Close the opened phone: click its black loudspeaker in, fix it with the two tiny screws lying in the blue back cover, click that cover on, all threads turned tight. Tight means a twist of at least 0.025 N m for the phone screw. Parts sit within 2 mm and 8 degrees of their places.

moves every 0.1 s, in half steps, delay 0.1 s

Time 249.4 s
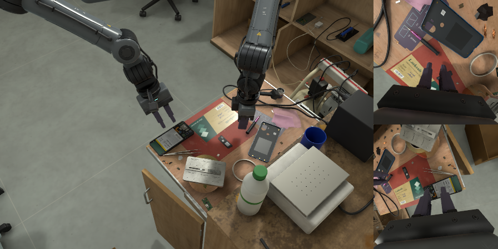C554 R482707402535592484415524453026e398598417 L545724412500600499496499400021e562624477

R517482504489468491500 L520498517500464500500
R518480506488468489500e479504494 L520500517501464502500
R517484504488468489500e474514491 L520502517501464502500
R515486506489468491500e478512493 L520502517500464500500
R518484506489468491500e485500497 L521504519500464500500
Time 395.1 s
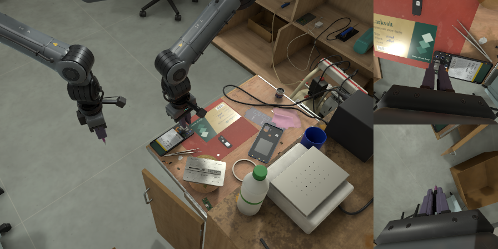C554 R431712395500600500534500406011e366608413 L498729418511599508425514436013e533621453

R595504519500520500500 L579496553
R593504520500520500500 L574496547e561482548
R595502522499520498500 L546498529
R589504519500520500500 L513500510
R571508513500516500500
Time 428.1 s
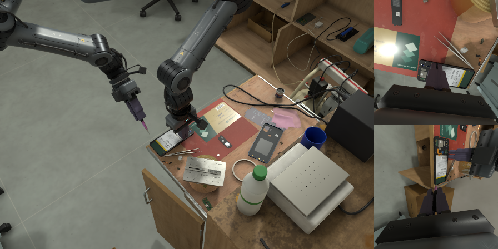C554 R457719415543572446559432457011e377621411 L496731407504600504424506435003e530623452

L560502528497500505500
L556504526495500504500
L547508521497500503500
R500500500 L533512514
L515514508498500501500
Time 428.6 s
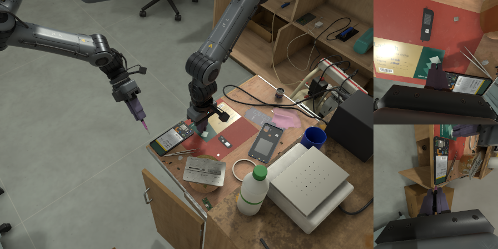C554 R458719415543572446559432456011e377621411 L511733413501600500424501435003e547622462

L504516502e501502502
L500514500
L500508500
L500504500
hold
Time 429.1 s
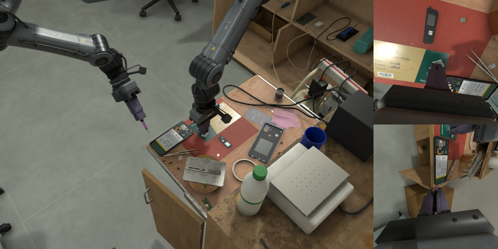C554 R457719415543572446559432456011e377621411 L512736414500600500424500435003e548623462

hold
hold
L500502500
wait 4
L500502500
hold
hold
hold
L500502500500500500510
hold
hold
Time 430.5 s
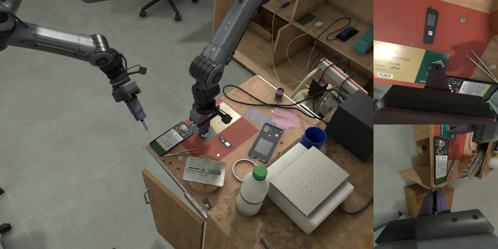C554 R458719415543572446559432456011e377621411 L512736414500600500424500435003e548624462

hold
hold
hold
L500496500
L500488500
L500486500
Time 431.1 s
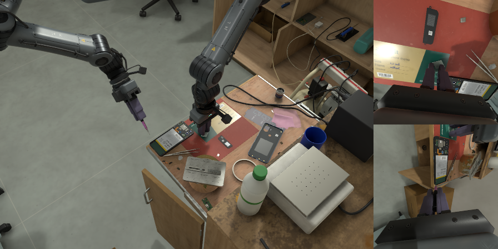C554 R457719415543572446559432456011e377621411 L512736414500600500424500435013e548624462

hold
hold
hold
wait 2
L509486492500500500519
L520476483
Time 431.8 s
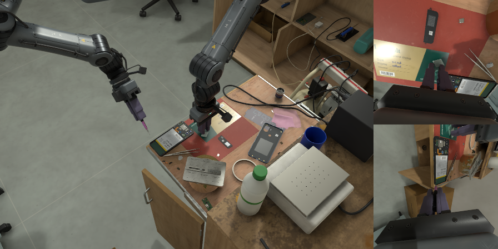C554 R458719415543572446559432456011e377621411 L512734414500600500424500435013e548623463

L544478471500502500500
L563488463
L572492458500504500500
L569494457
L542496472
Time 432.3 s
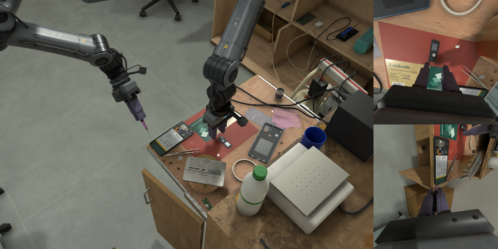C554 R458719415543572446559432457011e377621411 L525730406500600500423500437032e549620463

hold
hold
hold
hold
hold
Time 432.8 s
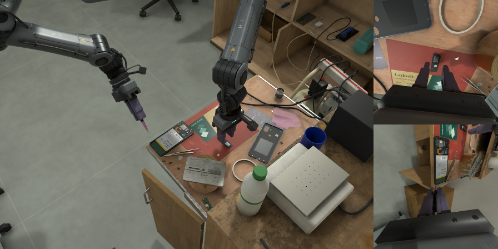C554 R457719415543572446559432456011e377621411 L530730402500600500422500437032e548621463

hold
L500500500
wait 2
L500504500
L500508500
L500510500
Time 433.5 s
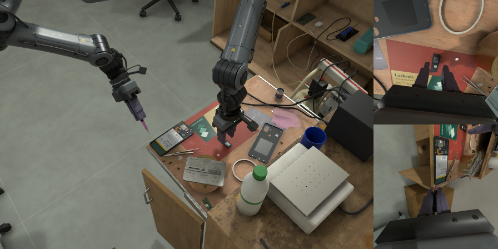C554 R458719415543572446559432456011e377621411 L530730402500600500422500437032e548621463

L500510500
L501510502
L501508502
L500508500
L500508500
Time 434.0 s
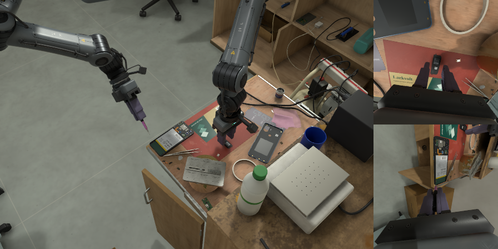C554 R458719415543572446559432456011e377621411 L531733402500600500422500437032e548622462

L500510500
L500512500
L500514500
L500514500
L500510500
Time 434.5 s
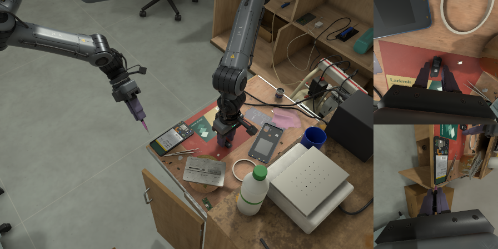C554 R458719415543572446559432456011e377621411 L531736402500600500422500437032e547624462

hold
hold
L500500500500500500497
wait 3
L500500500500500500497
hold
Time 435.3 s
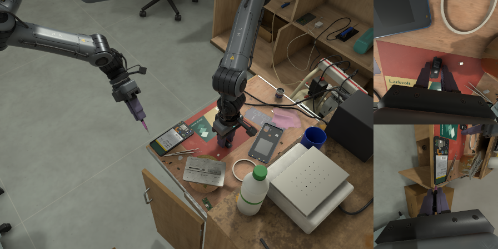C554 R458719415543572446559432456011e377621411 L531737402500600500422500437029e547625462

L500498500500500500497
hold
L500500500500500500497
hold
L500500500500500500497
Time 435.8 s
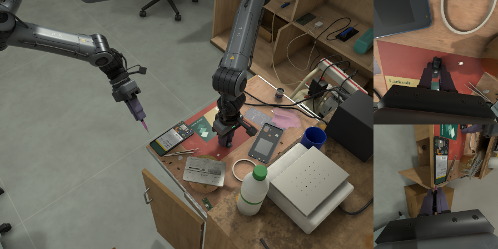C554 R458719415543572446559432456011e377621411 L531737402500600500422500437021e547625462

hold
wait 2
L497480500
L493462498
L475464495e495472494
L451476495
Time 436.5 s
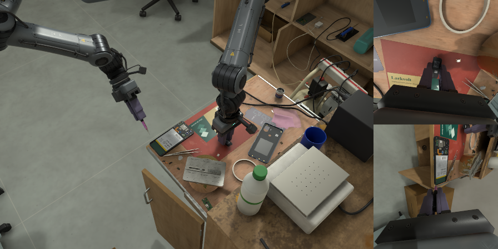C554 R458719415543572446559432456011e377621411 L530732402500600500422500437020e548623462

L425488492
L411496491
L404500489
L406500488
L406500488501498502500
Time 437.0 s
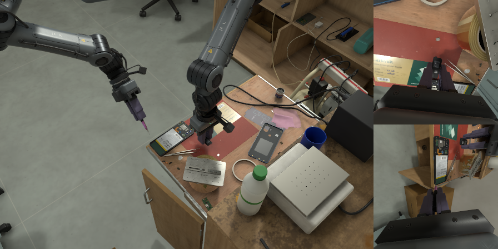C554 R457719415543572446559432456011e377621411 L509729400500600500422500437020e539621456

L404500489
L404500489
L407500490e434504472
L413502490
L421504491500498500500
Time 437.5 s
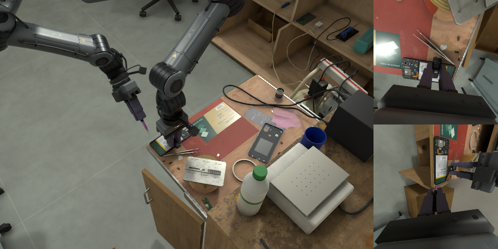C554 R458719415543572446559432456011e377621411 L483729397500600501423500436020e523624448

L451514495
L479522497
L497516500
L500506500
hold
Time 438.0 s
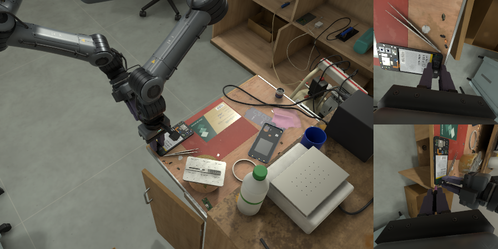C554 R458719415543572446559432456011e377621411 L471732396500600501424500436020e512628446

hold
hold
hold
hold
L497506500
L497512500
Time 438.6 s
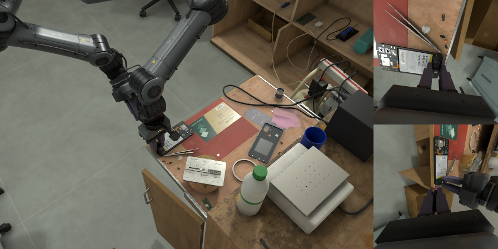C554 R458719415543572446559432456011e377621411 L471733396500600500424500436020e512628446

L498512501500502497500
L500508500
L500504500500500500500
L500502500
hold
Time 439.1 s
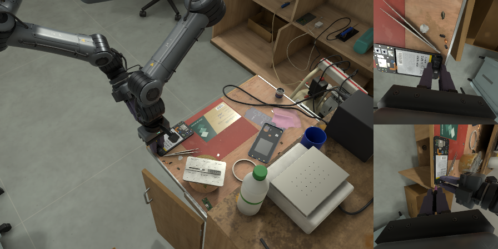C554 R457719415543572446559432456011e377621411 L471735396500600501423501436020e511629446

L500500500
hold
hold
hold
hold
L500502500
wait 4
L500502500
hold
hold
hold
L500500500500500500506
hold
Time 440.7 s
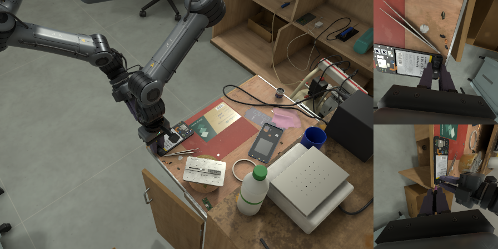C554 R458719415543572446559432456011e377621411 L471735396501600501423501436020e511630446

hold
hold
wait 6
L500496500
L501492502500500500497
hold
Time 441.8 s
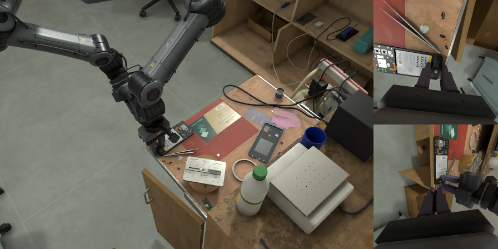C554 R457719415543572446559432456011e377621411 L471735396501600501423501436026e511629446

L500498500
hold
hold
L500498500500500500497
hold
